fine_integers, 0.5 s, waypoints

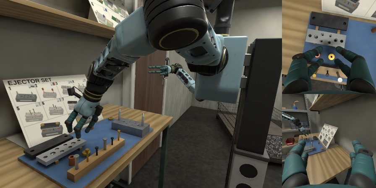R 473 -320 1157, 46 89 -7, 89 -46 2, 112, tips 19 -66 131, 19 66 131, -19 66 131, -19 -66 131. L 441 404 977, 40 6 -91, 16 -99 1, 30, tips 19 24 131, 19 -22 131, -19 -22 131, -19 22 131. Base. Camera 5 774 1226, 46 -87 -20, -88 -48 4
47331,-32038,115676,-16084,-10049,-15221,11170,1857,-6584,13116,1857,6569,13122,-1857,6569,13122,-1857,-6569,13122,44079,40354,97719,-30374,-2432,-6478,3018,1858,2396,13078,1857,-2243,13060,-1857,-2242,13060,-1857,2244,13060,0,0,0

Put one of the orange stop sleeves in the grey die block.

47274,-31892,115744,-16083,-10068,-15228,11170,1857,-6583,13116,1857,6567,13122,-1857,6567,13122,-1857,-6567,13122,43892,45321,93459,-30233,-1926,-7255,3281,1858,2475,13097,1857,-2430,13098,-1857,-2429,13098,-1857,2429,13098,-14,19,3
